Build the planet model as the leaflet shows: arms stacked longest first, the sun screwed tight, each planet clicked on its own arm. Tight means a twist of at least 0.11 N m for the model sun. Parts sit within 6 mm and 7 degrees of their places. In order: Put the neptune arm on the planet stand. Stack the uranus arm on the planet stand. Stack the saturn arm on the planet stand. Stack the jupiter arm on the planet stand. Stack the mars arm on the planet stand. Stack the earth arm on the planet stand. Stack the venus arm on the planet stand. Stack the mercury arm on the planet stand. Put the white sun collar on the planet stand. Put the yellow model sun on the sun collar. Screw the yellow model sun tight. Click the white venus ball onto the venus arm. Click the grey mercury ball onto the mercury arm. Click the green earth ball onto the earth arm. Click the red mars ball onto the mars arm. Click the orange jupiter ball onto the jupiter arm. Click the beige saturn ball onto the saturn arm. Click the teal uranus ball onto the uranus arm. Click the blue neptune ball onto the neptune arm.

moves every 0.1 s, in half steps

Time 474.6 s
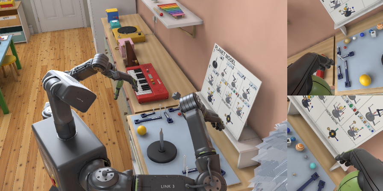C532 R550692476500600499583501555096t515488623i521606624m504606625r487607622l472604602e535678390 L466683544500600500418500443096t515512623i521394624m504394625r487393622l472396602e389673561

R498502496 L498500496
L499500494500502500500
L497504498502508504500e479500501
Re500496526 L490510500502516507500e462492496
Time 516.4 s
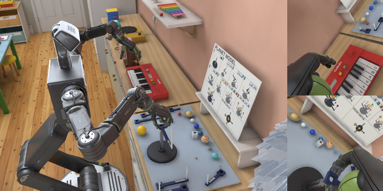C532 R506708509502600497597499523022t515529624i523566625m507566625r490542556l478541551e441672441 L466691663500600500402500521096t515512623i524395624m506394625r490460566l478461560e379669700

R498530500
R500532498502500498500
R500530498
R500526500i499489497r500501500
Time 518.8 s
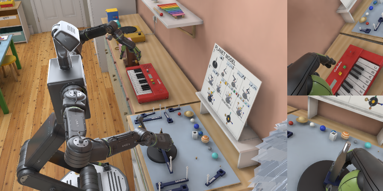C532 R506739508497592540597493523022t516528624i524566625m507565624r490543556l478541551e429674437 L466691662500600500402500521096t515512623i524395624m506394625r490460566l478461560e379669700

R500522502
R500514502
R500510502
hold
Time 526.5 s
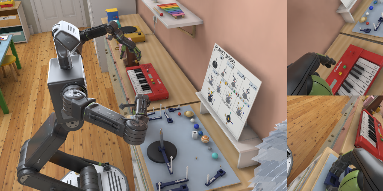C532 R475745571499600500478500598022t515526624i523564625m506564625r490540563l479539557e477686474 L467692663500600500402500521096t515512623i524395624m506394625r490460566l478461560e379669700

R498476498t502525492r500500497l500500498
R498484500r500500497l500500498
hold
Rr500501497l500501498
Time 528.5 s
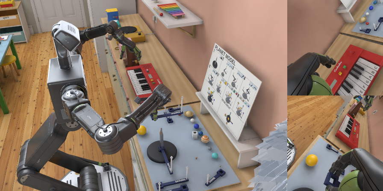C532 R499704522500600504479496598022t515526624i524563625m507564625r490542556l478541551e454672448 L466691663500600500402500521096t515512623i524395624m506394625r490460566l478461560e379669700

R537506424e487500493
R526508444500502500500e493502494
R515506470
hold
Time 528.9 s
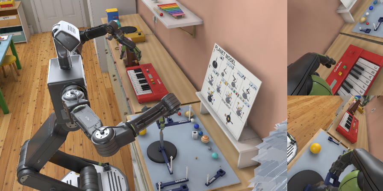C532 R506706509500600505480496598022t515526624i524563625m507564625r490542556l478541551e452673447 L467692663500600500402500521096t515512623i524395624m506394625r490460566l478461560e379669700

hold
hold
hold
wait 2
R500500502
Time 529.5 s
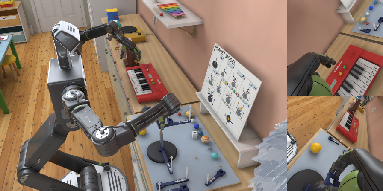C532 R506706509500600504480496598022t515526624i524563625m507564625r490542556l478541551e452673447 L467691663500600500402500521096t515512623i524395624m506394625r490460566l478461560e379669700

hold
hold
hold
R498502500
R496508499
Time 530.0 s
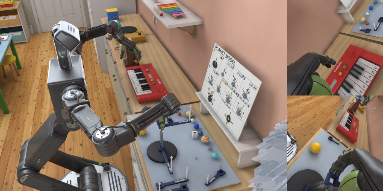C532 R506707510500600504480496598022t515526624i524563625m507564625r490542556l478541551e453673447 L467692663500600500402500521096t515512623i524395624m506394625r490460566l478461560e379669700

R497520497
R498530498500500502500
R498534500
R500530502
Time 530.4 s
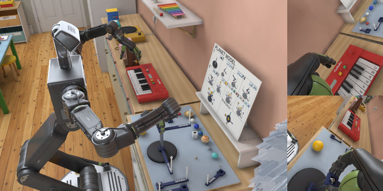C532 R506713509499600504480496598022t515526624i524563625m507564625r490542556l478541551e452674447 L466692663500600500402500521096t515512623i524395624m506394625r490460566l478461560e379669700

R500526500
R498522500t504525492m498487495r500501499l500501500
R498516500
R498510500
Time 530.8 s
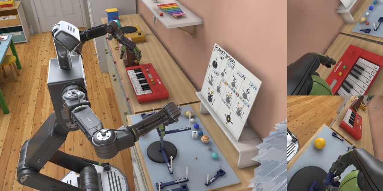C532 R506718509499600504480496598022t515526624i524563625m506563625r490543556l478542551e452675446 L467692663500600500402500521096t515512623i524395624m506394625r490460566l478461560e379669700

R498504500
hold
hold
R498504500499500506500
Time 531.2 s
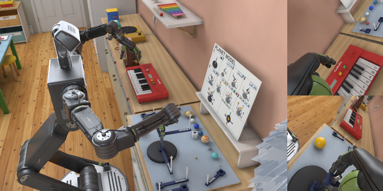C532 R506718509499600504480496598022t516526624i523563625m505563625r490543556l478542551e452676446 L467692663500600500402500521096t515512623i524395624m506394625r490460566l478461560e379669700

R500510500497498514500
R502520500495494522500
R503526503494492529500t502525492
R503530503491494533500
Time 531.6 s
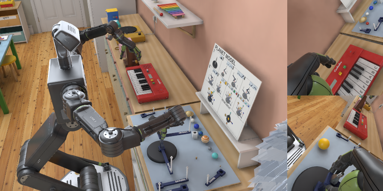C532 R506722509484599500477496597022t516526624i523563625m505563625r490543556l478542551e458677451 L467692663500600500402500521096t515512623i524395624m506394625r490460566l478461560e379669700

R504530501491498533500e547506539
R502534500492500529500
R502538500493500523500
R500546500497500514500
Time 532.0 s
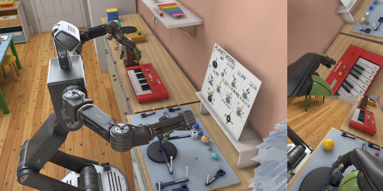C532 R506728510466594495477497597022t516526624i523563626m505562625r490543556l478542551e467679459 L466692663500600500402500521096t515512623i524395624m506394625r490460566l478461560e379669700

R498548498
R498542500t501525492m500489496
R498534500
R498522500
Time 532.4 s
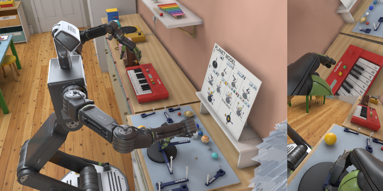C532 R507738510462592494477496597022t516526624i523563626m505563625r490543556l478542551e468683460 L467692663500600500402500521096t515512623i524395624m506394625r490460566l478461560e379669700

R498512500
R498506500
hold
hold
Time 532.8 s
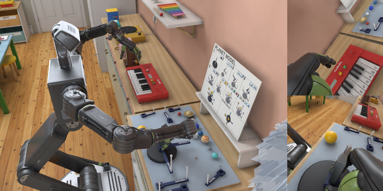C532 R507739510462592494477496597022t516526624i524563625m505563625r490543556l478542551e468683460 L466692663500600500402500521096t515512623i524395624m506394625r490460566l478461560e379669700

Rt500513497i499493498m500494498
Rt499500500i500499500m500499500
Rt500498500i500502500m500502500
Rt500496500i500505500m500504500
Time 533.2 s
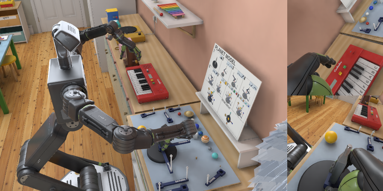C532 R506739510462592494477497597025t515523624i524564626m505563625r490543556l478542551e468684460 L466692663500600500402500521096t515512623i524395624m506394625r490460566l478461560e379669700

R498500498t500491500i500512500m500512500r500499502l500499501
Ri500512500m500512500r501497503l501497503
Rt499492500i500507500m501508500r500499505l501497504
Rt499495500r500499504l500499504
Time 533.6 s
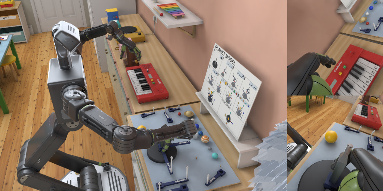C532 R506739510462592494477497597046t516515624i524576626m506576625r490541560l478539554e468684460 L467692663500600500402500521096t515512623i524395624m506394625r490460566l478461560e379669700

Rr499501505l500500503
Rt499498500r500499505
Rt499499500r500499504l501500502
Rt499500500r500499503
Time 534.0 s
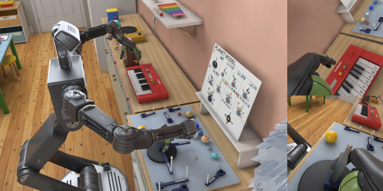C532 R506739510462592494477497597047t515514624i524576626m506576625r490540565l478539557e468684460 L467692663500600500402500521096t515512623i524395624m506394625r490460566l478461560e379669700

R498480500t499501500l501500502
R498446500
R498440500t500504500l500500502
R498466500
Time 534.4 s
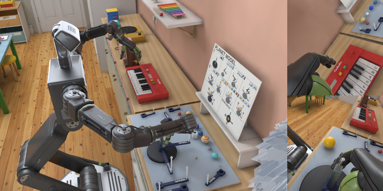C532 R506731509462592494477497597045t515516624i524576626m506576625r490540566l479539559e467681459 L467692663500600500402500521096t515512623i524395624m506394625r490460566l478461560e379669700

R498492500500498502500
R498498500
hold
R498470500t500505500i500494500m500495500
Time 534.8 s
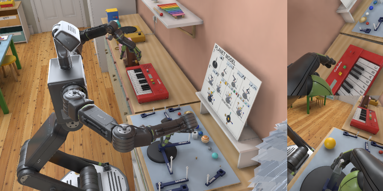C532 R506730509461592494476497597043t515518624i524576626m506575625r490540566l478539559e467681460 L467692663500600500402500521096t515512623i524395624m506394625r490460566l478461560e379669700

R498418500e499466496
R498388498500512498500i500494500
R497392493499534496500t500504500i500496500m500495500
R496418483499552494500t500504500
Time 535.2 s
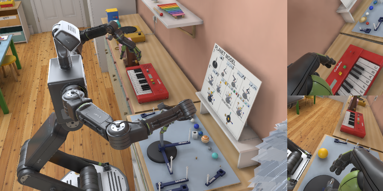C532 R506709509463593500492497600031t515523624i524569626m506569625r490540566l478539559e464674456 L467692663500600500402500521096t515512623i524395624m506394625r490460566l478461560e379669700

R496448471500562492500t500502500i500498500m500499500
R499472459500568492500t501510498i499494499m500496499r500500498l501500499
R499488455500570492500t500504499i500498499m500498499r500500499l501500500
R498496453498570491500t499500500i500501500m500500501r501500500
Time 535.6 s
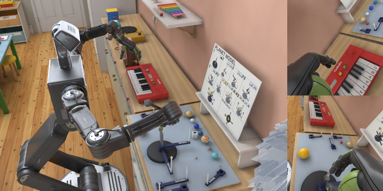C532 R507704501473595515541497591020t516530623i523565625m506566624r490540565l479540559e448672444 L467691662500600500402500521096t515512623i524395624m506394625r490460566l478461560e379669700

R497500454495570493500t499496501m500502501r500500501
R497498454493570494500
R499498455493570494500
R499498457493570494500
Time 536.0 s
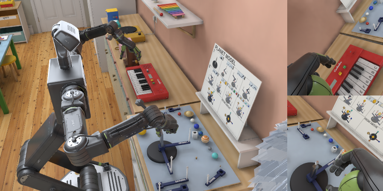C532 R507704491487597522581498558026t515526624i523567626m506568625r490540566l479539559e429672437 L466691663500600500402500521096t515512623i524395624m506394625r490460566l478461560e379669700

R499498457493570496500e441504487
R499498457492570498500e455504490
R501498457492570498500e466502495
R501498457490570500500e480498498
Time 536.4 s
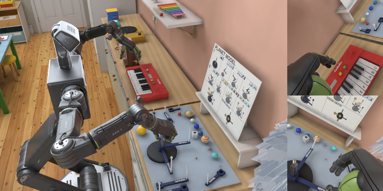C532 R508704481500598519599498510026t515526624i523567626m506568625r490540566l479539559e419673435 L466691662500600500402500521096t515512623i524395624m506394625r490460566l478461560e380669700

R501500457489572502500e495500497
R503500458491572502500
R505498458491570502500
R503500458491570504500
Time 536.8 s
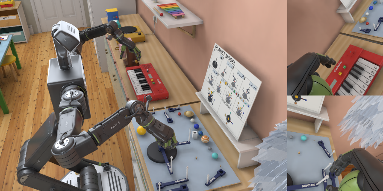C532 R508704473505599512594499465026t515526624i523567626m506568625r490540566l479539559e420672435 L466691662500600500402500521096t515512623i524395624m506394625r490460566l478461560e379669700

R503498458492572507500
R505500458494570507500
R505504458494570507500
R504516462494572509500
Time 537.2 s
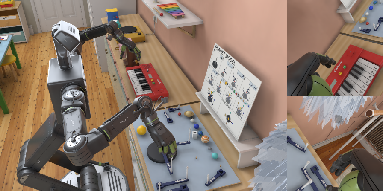C532 R509704462505600504558500419026t515526624i523567626m506568625r490540566l479539559e429672437 L466691662500600500402500521096t515512623i524395624m506394625r490460566l478461560e379669700

R502530470496572511500
R502560482496560509500
R501594494497540505500
R500612498499520504500
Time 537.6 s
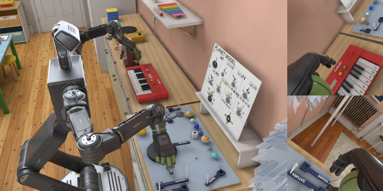C532 R510717459501600500525500403026t515526624i523567626m506568625r490540566l479539559e440674440 L467692663500600500402500521096t515512623i524395624m506394625r490460566l478461560e379669700

R500610500502508502500
R498592500500502500500
R498576502
R500550502
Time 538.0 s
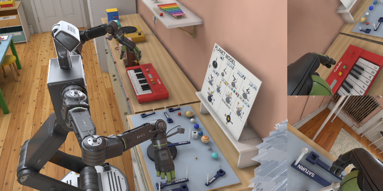C532 R510739459500600500522501402026t515526624i523567626m506568625r490540566l479539559e441677441 L466691662500600500402500521096t515512623i524395624m506394625r490460566l478461560e379669700

R500520502
R500502500
hold
hold
R498506500e500494498
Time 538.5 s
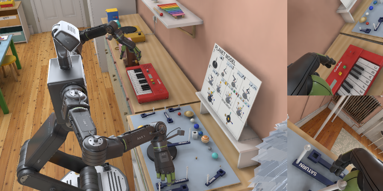C532 R510741459500600500522500402026t515526624i523567626m506568625r490540566l479539559e442678441 L466691663500600500402500521096t515512623i524395624m506394625r490460566l478461560e379669700

R498514500
R498522500
R498526502
R498520500
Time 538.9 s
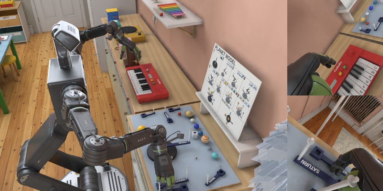C532 R509746459500600500522501402026t515526624i523567626m506568625r490540566l479539559e443678442 L466691663500600500402500521096t515512623i524395624m506394625r490460566l478461560e379669700

R500510500
hold
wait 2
Rt500505500i500495500m500495500
R500500500500498500500
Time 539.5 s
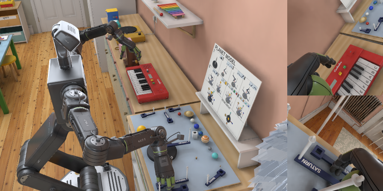C532 R509747459500600501522501402025t515527624i523567626m506567625r490540566l479539559e443678442 L466691663500600500402500521096t515512623i524395624m506394625r490460566l478461560e379669700

Rt500505500i500494500m500495500
R498500500500502500500t500505500i500495500m500495500
Rt500505500
Rt500505499i500497499m500498499
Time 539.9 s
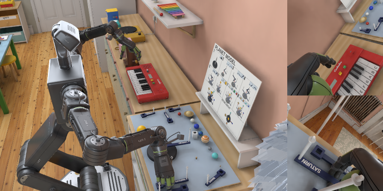C532 R509747459500600501522501402014t515531625i524560626m506560626r490540566l479539559e443679442 L466691663500600500402500521096t515512623i524395624m506394625r490460566l478461560e379669700

Rt501510497i500495498m500496498r500500498l500500498
R500500500t501514496i499493498m500494498r500500497
R498498510t501512496l501500497
R496498518t501511497r500500497
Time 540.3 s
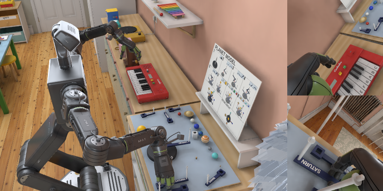C532 R509747459500600501521501402010t515534624i524558625m507559625r490540564l479540557e443679442 L466691663500600500402500521096t515512623i524395624m506394625r490460566l478461560e379669700

R495500523r500500497l501500498
R495498523t501510497l500500498
Rt501509498i499495499m499495498r500500497l500500498
Rt501507498i499496499m499496498l500500498
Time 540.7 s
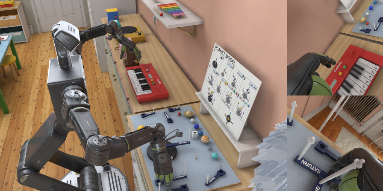C532 R508747463500600500522500402009t515534624i524558625m507559625r490540561l479540555e445679443 L466691663500600500402500521096t515512623i524395624m506394625r490460566l478461560e379669700

R498500500t501506498r500501497l500501498
Rt501505499i500497499m500498499
Rt500503499i500498499r500501500
Rt500501500i500499500m500499500r500500501l500500501
Rt500499500i500501500m500501500r500499501l500499501
Rt500497500i499503500m500503500
Rt500495500i500506500m500505500
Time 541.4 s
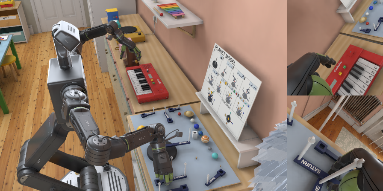C532 R508747463500600501522501402014t515532624i523560626m506561625r490540559l478540554e445679443 L466691663500600500402500521096t515512623i524395624m506394625r490460566l478461560e379669700

Rt500484500i501518500m500515500r500500502l500500502
Rt500483499i500519499l501499504
Rt500484499i500518499r500501504
Rt500495500i499508499m500503500r500501504l501500504
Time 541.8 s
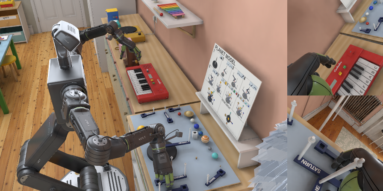C532 R508747463500600501522501402048t515514624i523580625m506574625r490540563l479539557e445679443 L466691663500600500402500521096t515512623i524395624m506394625r490460566l478461560e379669700

Rt500502500i500498500l500500502
R500494500t500505501i500494501r500500502
R494476499r500500502l500500501
R486458497i500497500
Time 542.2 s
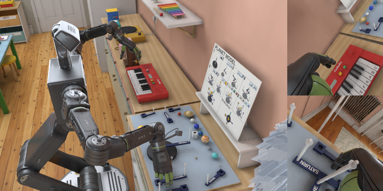C532 R507744463500600500521500402042t515518625i523576626m506574625r490540566l479539559e444679442 L467692663500600500402500521096t515512623i524395624m506394625r490460566l478461560e379669700

R466452495t500501500
R455460492
R461482492
R475502495
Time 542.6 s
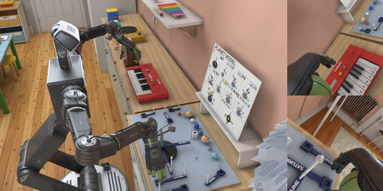C532 R500738461500600500522500402040t515519625i523575625m506574625r490540566l479539560e437676439 L466691663500600500402500521096t515512623i524395624m506394625r490460566l478461560e379669700

R488508497
hold
hold
hold
R500504500500498500500
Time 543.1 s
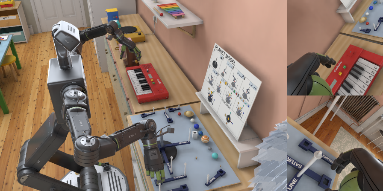C532 R499739461500600501522501402040t515519625i523575625m506574625r490540566l479539560e436676439 L466691663500600500402500521096t515512623i524395624m506394625r490460566l478461560e379669700

R500510500
R500520500
R500528502
R500528502500498500500
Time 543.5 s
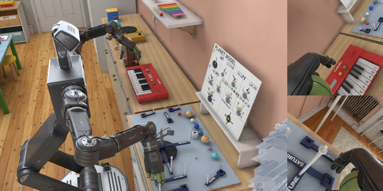C532 R499742461500600500522500403040t515519625i523575625m506574625r490540566l479539560e436676439 L466691663500600500402500521096t515512623i524395624m506394625r490460566l478461560e379669700

R500522500
R500514500
R500506500
hold
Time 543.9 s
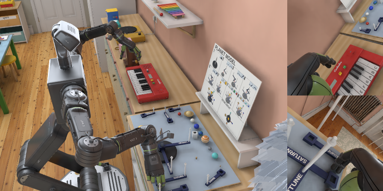C532 R499747461500600501523501403040t515519625i523575625m506574625r490540566l479539560e437677439 L466691663500600500402500521096t515512623i524395624m506394625r490460566l478461560e379669700

hold
hold
Rt500505500i500496500m500495500
R500498502500498500500
Rt500505500i500496500m500495500
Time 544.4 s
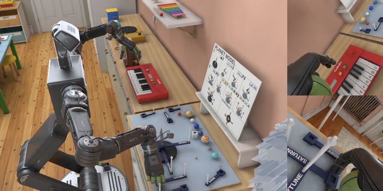C532 R499747461500600501524501403033t515523625i523571625m506570625r490540566l479539560e437677439 L466691663500600500402500521096t515512623i524395624m506394625r490460566l478461560e379669700

R500500500500502500500t500505500i500496500m500495500
Rt500504500i500496500m500495500
Rt500505500i500496500m500495500
Rt500506500i500496501m500495500
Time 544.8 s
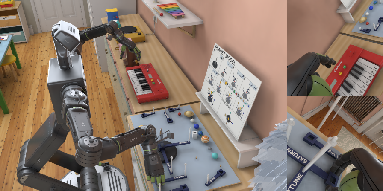C532 R499747462500600501523501403026t515525625i523567625m506566626r490540566l479539560e437677439 L466691663500600500402500521096t515512623i524395624m506394625r490460566l478461560e379669700

Rt500501500i500496501m500500499
Rt500503499i501500500m500498499
Rt501513497i500496498m500494498r500500499l500500499
Rt502523494i499492497m499489497r500500497l500500497
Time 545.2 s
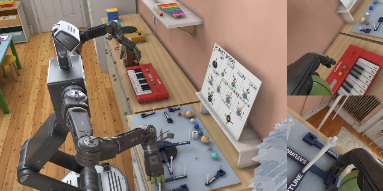C532 R499747461500600501523501403024t515526625i524565625m507565625r490540566l479539559e437677439 L466691663500600500402500521096t515512623i524395624m506394625r490460566l478461560e379669700

R500498500t503529490i498488496m499487495l501500497
R500490500r500500497
R500480500i498487496m500486494r500500497l501501497
R500474500
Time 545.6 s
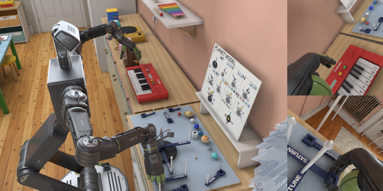C532 R499745461500600501523501403022t516528625i523566625m507565626r491540562l479540556e437677439 L466691662500600500402500521096t515512623i524395624m506394625r490460566l478461560e379669700

R500476500r500500497
R498484502r499500497l500500498
hold
R500498500r500501497l500500498
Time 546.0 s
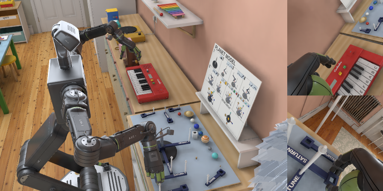C532 R499742461500600501523501403022t516528625i523565625m507565626r490540558l479540553e436676439 L466691663500600500402500521096t515512623i524395624m506394625r490460566l478461560e379669700

hold
hold
Rr499501499l500501499
R500482500
R500450500
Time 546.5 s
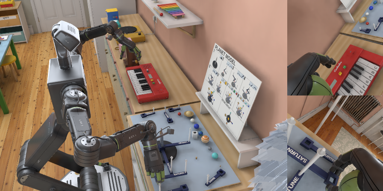C532 R499739461500600501523501403022t516528625i523565625m507565626r490542557l478541552e436676439 L466691662500600500402500521096t515512623i524395624m506394625r490460566l478461560e379669700

R500418500t502527490r500501499l500501499
R500394502
R499384504500488500500
R499386506500470500500
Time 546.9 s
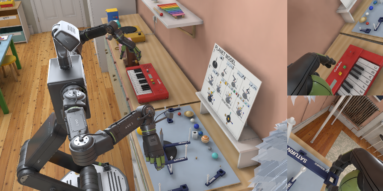C532 R499717462500600501529501404022t516528625i523565625m507565626r490542556l478542551e433673438 L466691663500600500402500521096t515512623i524395624m506394625r490460566l478461560e379669700

R503402517500452500500
R506418538500440500500
R508444559500434500500
R511468574498432500500
